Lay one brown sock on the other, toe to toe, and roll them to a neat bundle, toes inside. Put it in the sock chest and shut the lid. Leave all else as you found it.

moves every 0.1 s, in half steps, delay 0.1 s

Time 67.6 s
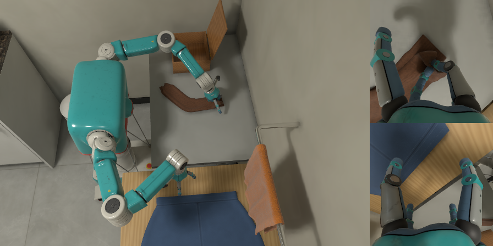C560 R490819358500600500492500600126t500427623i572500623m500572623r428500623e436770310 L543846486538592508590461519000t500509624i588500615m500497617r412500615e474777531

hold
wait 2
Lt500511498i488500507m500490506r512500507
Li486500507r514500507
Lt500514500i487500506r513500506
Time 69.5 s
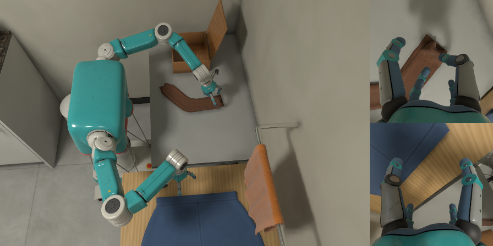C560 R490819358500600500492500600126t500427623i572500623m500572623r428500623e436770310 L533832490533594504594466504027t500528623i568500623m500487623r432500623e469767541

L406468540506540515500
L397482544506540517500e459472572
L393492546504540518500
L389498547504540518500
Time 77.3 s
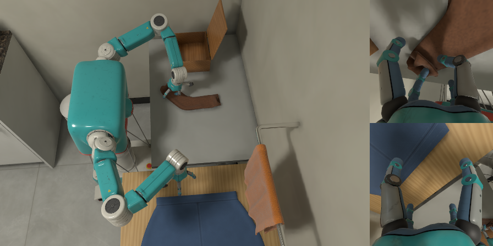C560 R490819358500600500492500600126t500427623i572500623m500572623r428500623e436770310 L480845502488598513570518431028t500525623i568500623m500484623r432500623e461768560

L516480484465500466500
L507464491477500477500
L496450502486500488500
L480442519
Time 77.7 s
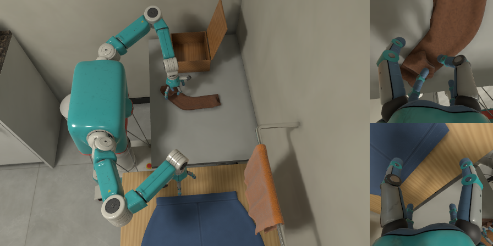C560 R490819358500600500492500600126t500427623i572500623m500572623r428500623e436770310 L483839499509599491570487430028t500525623i568500623m500484623r432500623e453766569

L468444530
L470458530500500500500
L479472523
L487486512
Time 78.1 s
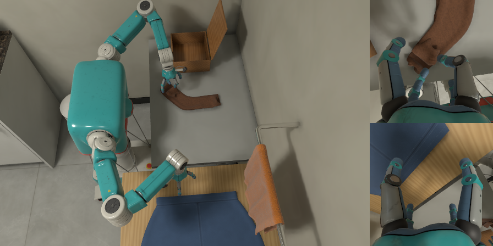C560 R490819358500600500492500600126t500427623i572500623m500572623r428500623e436770310 L477829504511599489570485430028t500525623i568500623m500484623r432500623e444762576

L496494502
hold
hold
L493506507
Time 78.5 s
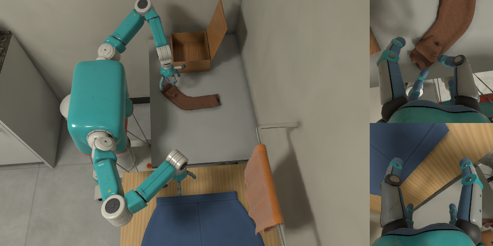C560 R490819358500600500492500600126t500427623i572500623m500572623r428500623e436770310 L476828505511599489570485430028t500525623i568500623m500484623r432500623e444761576

L484516516502500502500
L472532530504500503500
L464544537504500503500e477512523
L462550537502500504500
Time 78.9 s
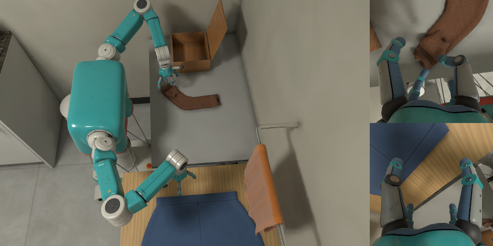C560 R490819358500600500492500600126t500427623i572500623m500572623r428500623e436770310 L471835510509599491570488430028t500525623i568500623m500484623r432500623e441764580

L468548532502500504500
L480544519502500502500
L493540507
L500538498
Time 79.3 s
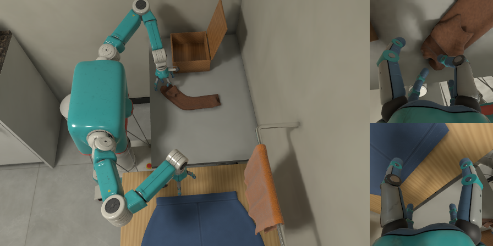C560 R490819358500600500492500600126t500427623i572500623m500572623r428500623e436770310 L467845515507599493571490430028t500525623i568500623m500484623r432500623e439768582

L503534496
L504524498
L502514498
L500504498
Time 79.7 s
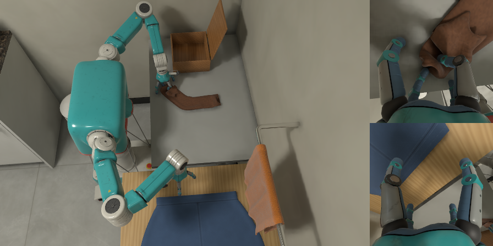C560 R490819358500600500492500600126t500427623i572500623m500572623r428500623e436770310 L467851514507599493570490430027t500525623i568500623m500484623r432500623e442772581

hold
Lm500499501
Lm500498502
Lm500497503
Lt500490500m500498502
Lt500482497m500499500
Lt500480495m500511497
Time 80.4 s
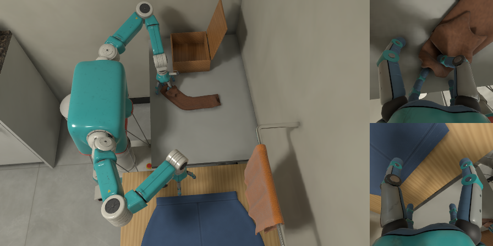C560 R490819358500600500492500600126t500427623i572500623m500572623r428500623e436770310 L467851514507599493570490430022t500519623i568500623m500484623r432500623e442772581

Lt500479491
Lt500484492
hold
Lm500508498
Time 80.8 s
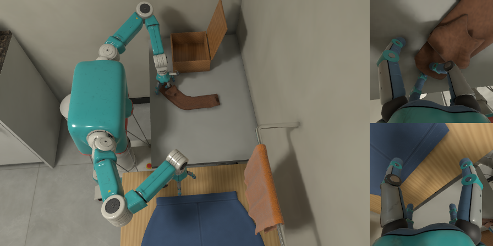C560 R490819358500600500492500600126t500427623i572500623m500572623r428500623e436770310 L467851514507599493570490430000t500502619i568500623m500489623r432500623e442772581

Lm500509497
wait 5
Lm500510496
hold
hold
L500494500502500502500
L502484498507500505500
L503468494514500512500m500511496
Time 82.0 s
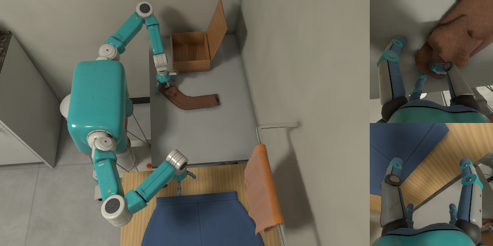C560 R490819358500600500492500600126t500427623i572500623m500572623r428500623e436770310 L468851514506600494571491430000t500501619i568500623m500488624r432500623e443771580

L507458489519500520500e539472457
L512458486528500527500e555470438
L514466484532500532500
L516476480537500536500
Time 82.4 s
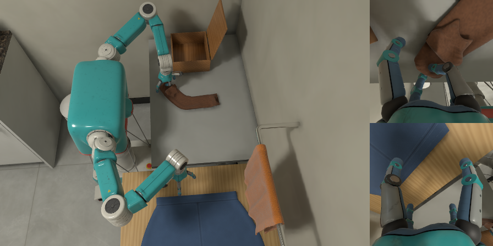C560 R490819358500600500492500600126t500427623i572500623m500572623r428500623e436770310 L469843512490599510570515430000t500500618i568500623m500488625r432500623e454766568

L519484477537500536500
L523492475532500532500
L527502472528500527500
L528514470518500518500
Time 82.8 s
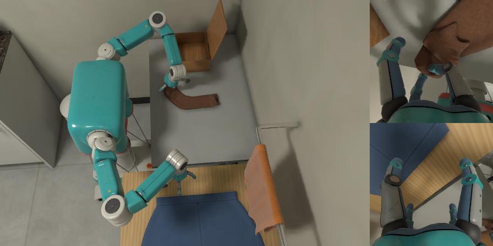C560 R490819358500600500492500600126t500427623i572500623m500572623r428500623e436770310 L474840508465587534562548438000t500500618i568500623m500488625r432500623e467769549

L528522470509500509500
L523520477
L514514484
L507506491
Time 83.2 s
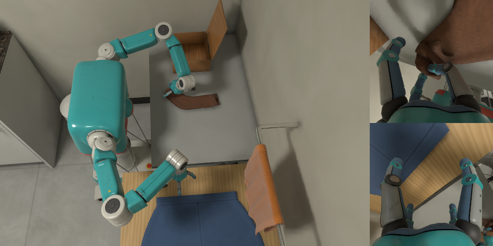C560 R490819358500600500492500600126t500427623i572500623m500572623r428500623e436770310 L479845503460582540559557442000t500500618i568500623m500488625r432500623e471773540

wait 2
L498498500
hold
Lt500513505m500498498
Lt500516503m500495499
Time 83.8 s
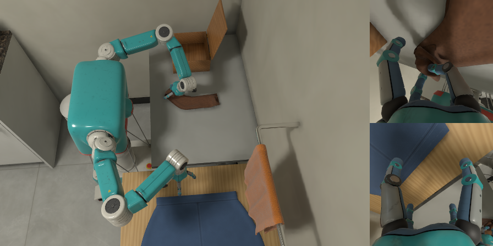C560 R490819358500600500492500600126t500427623i572500623m500572623r428500623e436770310 L480845502460583539559556442000t500500618i568500623m500488625r432500623e471774540

Lt500517503
Lt500516502m500497499
Lm500499499
hold
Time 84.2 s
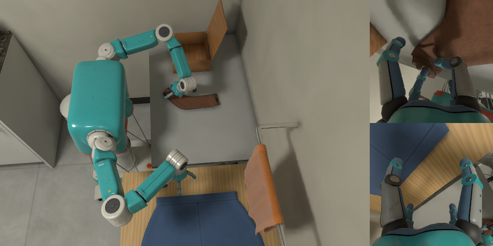C560 R490819358500600500492500600126t500427623i572500623m500572623r428500623e436770310 L480845502460583539559556442023t500521622i568500623m500484624r432500623e471774540

hold
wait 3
L503492496
L507486491
L511474489493500493500
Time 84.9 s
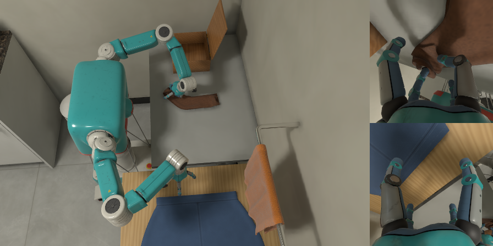C560 R490819358500600500492500600126t500427623i572500623m500572623r428500623e436770310 L481845501460583539559556442027t500525623i568500623m500484623r432500623e471773539

L509464489486500486500
L502458498477500475500
L493456507468500468500
L482458518463500462500
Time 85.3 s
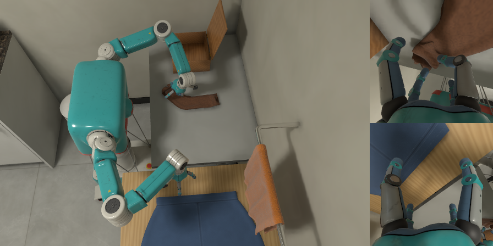C560 R490819358500600500492500600126t500427623i572500623m500572623r428500623e436770310 L482838500472592528566539436027t500525623i568500623m500484623r432500623e466766549

L475462525461500463500
L471466528461500463500e419476605
L470472530465500466500
L473478524475500475500
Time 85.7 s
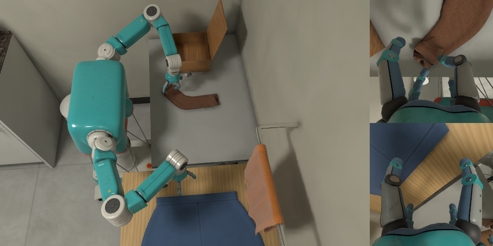C560 R490819358500600500492500600126t500427623i572500623m500572623r428500623e436770310 L478831504500600501571500430027t500525623i568500623m500484623r432500623e449761571

L482486516482500484500
L493492507491500491500
hold
hold
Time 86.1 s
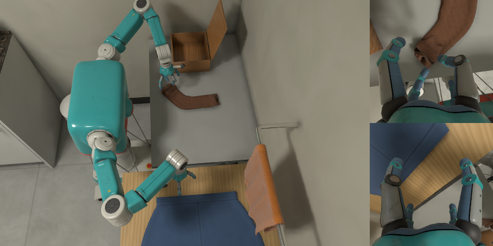C560 R490819358500600500492500600126t500427623i572500623m500572623r428500623e436770310 L475828507511599489570485430027t500525623i568500623m500484623r432500623e442761578

hold
hold
Lt500511500
Lt500513500
Lt500511500
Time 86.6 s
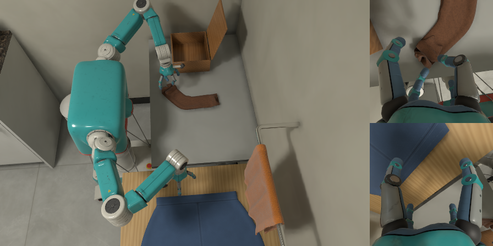C560 R490819358500600500492500600126t500427623i572500623m500572623r428500623e436770310 L475828507511599490570485430033t500530623i568500623m500484623r432500623e442761577

hold
hold
hold
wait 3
L491510507
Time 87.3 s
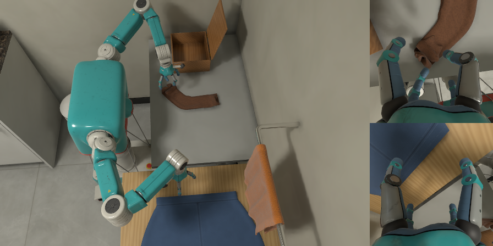C560 R490819358500600500492500600126t500427623i572500623m500572623r428500623e436770310 L475828507511599490570485430041t500538623i568500623m500484623r432500623e442761577

L484524516500500502500
L475544525502500502500
L470558532502500502500
L475562525502500502500
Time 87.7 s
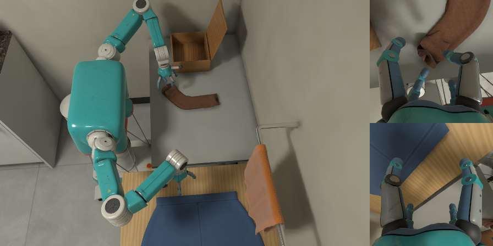C560 R490819358500600500492500600126t500427623i572500623m500572623r428500623e436770310 L470837511510599491570487430041t500538623i568500623m500484623r432500623e439766581

L484558516502500502500
L495550505e514520496
L502542498
L503528496
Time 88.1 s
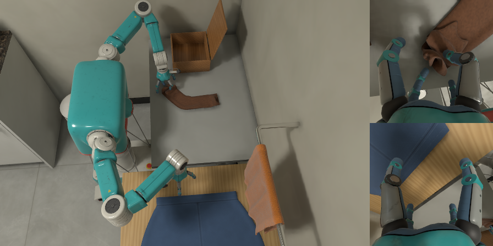C560 R490819358500600500492500600126t500427623i572500623m500572623r428500623e436770310 L469849513509599492570488430041t500538623i568500623m500484623r432500623e442771581

L502518498
L500508498
hold
Lm500497501
Lm500495502
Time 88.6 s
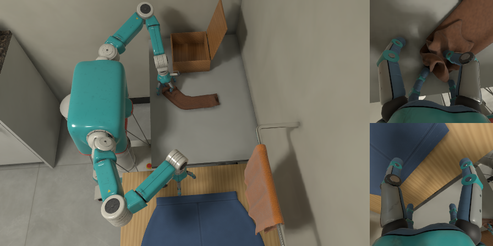C560 R490819358500600500492500600126t500427623i572500623m500572623r428500623e436770310 L469851513509599491570488430040t500538623i568500623m500485622r432500623e443772581

Lm500494503
Lm500493504
Lt500484500m500498502
Lt500489504m500500501
Lt500482499m500508500
Lt500479496m500510498
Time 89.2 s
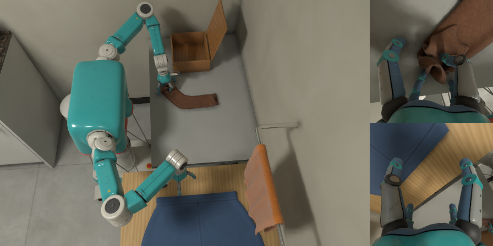C560 R490819358500600500492500600126t500427623i572500623m500572623r428500623e436770310 L470851512510599491570487430027t500526625i568500623m500485624r432500623e443772581

Lt500477493
Lt500479492
Lt500482492
hold
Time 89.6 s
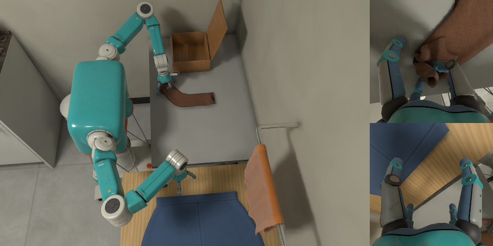C560 R490819358500600500492500600126t500427623i572500623m500572623r428500623e436770310 L469851512509599491570487430001t500505620i568500623m500490623r432500623e443772581

Lm500505498
Lm500507498
Lm500508498
Lm500509497
Lm500509497
hold
Lm500510497
hold
L498494500502500504500
L502484498507500507500
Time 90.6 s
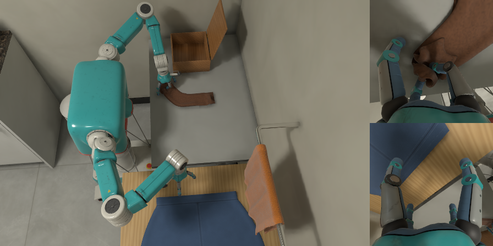C560 R490819358500600500492500600126t500427623i572500623m500572623r428500623e436770310 L469851513509599492570488430001t500504621i568500623m500489624r432500623e443772580

L507468491516500514500
L512452486523500523500
L518454480532500532500
L521462475537500538500
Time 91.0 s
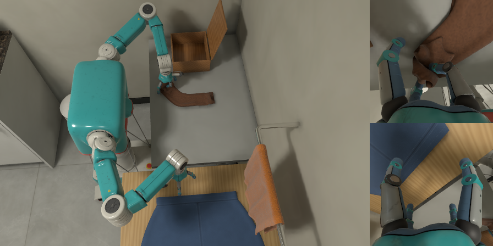C560 R490819358500600500492500600126t500427623i572500623m500572623r428500623e436770310 L471844511495600505571507430000t500502620i568500623m500488625r432500623e453767570

L526474470539500539500
L530484468539500539500
L532500464534500532500
L535514461525500523500
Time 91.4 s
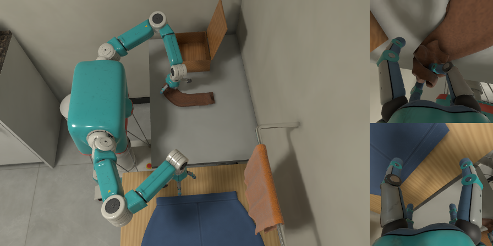C560 R490819358500600500492500600126t500427623i572500623m500572623r428500623e436770310 L477840505467589532563546438000t500501619i568500623m500488626r432500623e468769547

L536526463514500512500
L532532468
L523530475
L514520484
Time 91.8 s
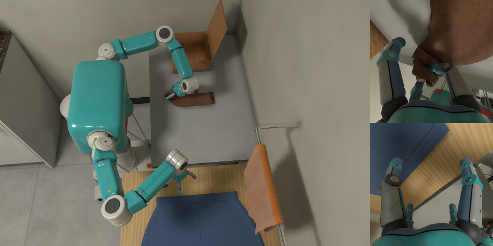C560 R490819358500600500492500600126t500427623i572500623m500572623r428500623e436770310 L484845498459582540559557442000t500501619i568500623m500487626r432500623e473776535

L507508493
L502502498
hold
hold
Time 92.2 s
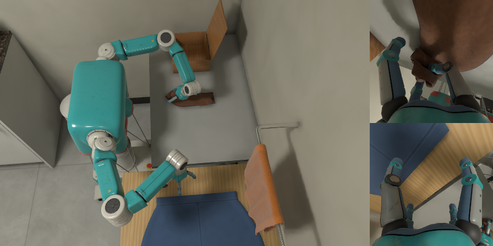C560 R490819358500600500492500600126t500427623i572500623m500572623r428500623e436770310 L486848497460583540559556442000t500501619i568500623m500487626r432500623e473777533

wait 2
Lt500507503m500498499
Lt500516503m500494499
Lt500516503
Lt500516502m500497498
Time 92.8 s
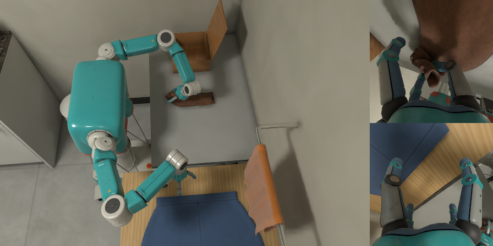C560 R490819358500600500492500600126t500427623i572500623m500572623r428500623e436770310 L486848497460583540559556442016t500514622i568500623m500484625r432500623e473777533

hold
hold
hold
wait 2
L502490498
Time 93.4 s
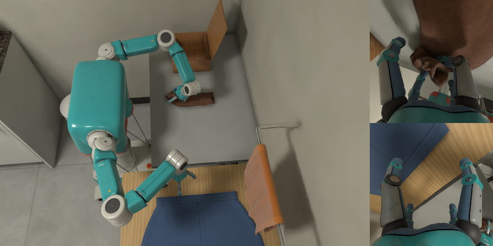C560 R490819358500600500492500600126t500427623i572500623m500572623r428500623e436770310 L486848497460583540559556442026t500523623i568500623m500483623r432500623e473777534

L503482496498500498500
L503470496491502491500
L500462498482500482500e485456536
L495456505472500473500e474452564
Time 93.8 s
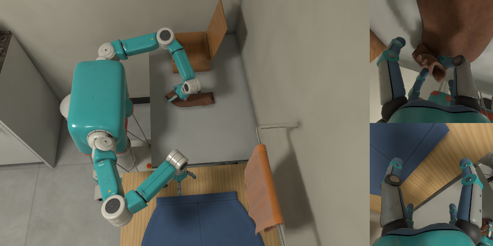C560 R490819358500600500492500600126t500427623i572500623m500572623r428500623e436770310 L487843496466588534562548438026t500523623i568500623m500483623r432500623e472772537

L487456512468500468500
L480458519463500464500
L475458523463500464500
L471460528465498464500
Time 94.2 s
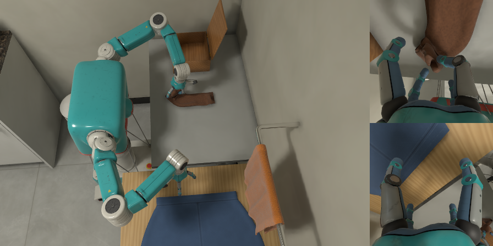C560 R490819358500600500492500600126t500427623i572500623m500572623r428500623e436770310 L484834499491599509570513430026t500523623i568500623m500483623r432500623e461764558

L469464528468498468500
L475474523475500477500
L484482514484502486500
L493490507491500493500
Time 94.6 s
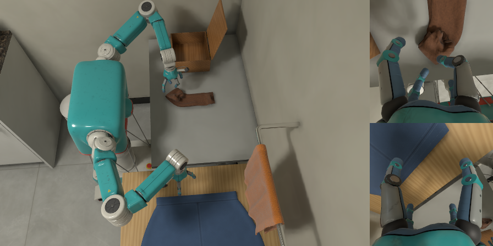C560 R490819358500600500492500600126t500427623i572500623m500572623r428500623e436770310 L479829503510599491570487430026t500523623i568500623m500483623r432500623e447762573

hold
L498498500500500500500
hold
hold
